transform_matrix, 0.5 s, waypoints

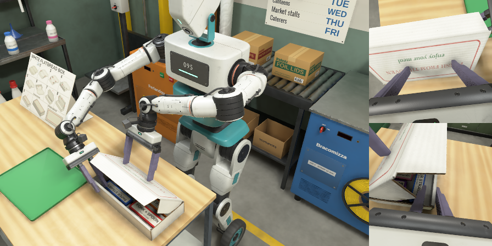R 598 -54 861, 0 69 -73, 100 1 0, 27. L 488 51 946, 34 0 -94, 1 -100 0, 124. Base. Camera 988 764 1784, -59 -55 -59, -68 74 -2
right matrix: -0.005 1.000 -0.003 0.598 0.727 0.006 0.687 -0.054 0.687 0.002 -0.727 0.861; gripper: 0.027
left matrix: 0.939 0.013 0.343 0.488 0.012 -1.000 0.004 0.051 0.343 0.001 -0.939 0.946; gripper: 0.124
base: 0.000 0.000 0.000

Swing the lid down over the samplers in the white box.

right matrix: -0.004 0.999 0.043 0.620 0.740 -0.026 0.672 -0.060 0.673 0.034 -0.739 0.901; gripper: 0.000
left matrix: 0.939 0.017 0.343 0.489 0.015 -1.000 0.008 0.051 0.343 -0.003 -0.939 0.945
